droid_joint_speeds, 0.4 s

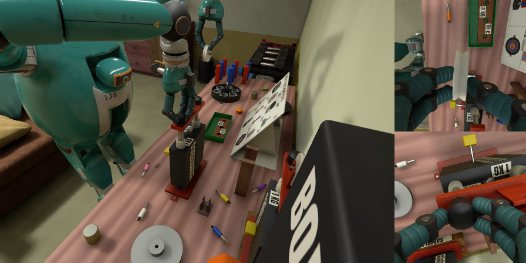R joints 114 60 -90 99 114 -78 -20, 461 -125 312, 1 10 -100, 18 98 10, 23, tips 0 -20 145, 12 20 147, -12 20 146. L joints 130 72 -97 101 -56 93 51, 413 213 414, -4 0 -100, 100 -1 -4, 9, tips 0 13 145, 12 -13 146, -12 -13 146. Torso joints 480. Base. Camera 675 -569 623, -28 75 -60, 93 37 4

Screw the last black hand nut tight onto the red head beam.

[0.19, -0.01, -0.27, 0.04, 0.08, 0.17, 2.17, 0.93, 0.000, 0.000, 0.000, 0.000, 0.000, 0.000, 0.000, 0.000, 0.000, -0.01, -0.01, 0.00, -0.01, 0.00, 0.00, 0.00, 1.00, 0.000, 0.000, 0.000, 0.000, 0.000, 0.000, 0.000, 0.000, 0.000, 0.001, 0.000, 0.000, 0.000]
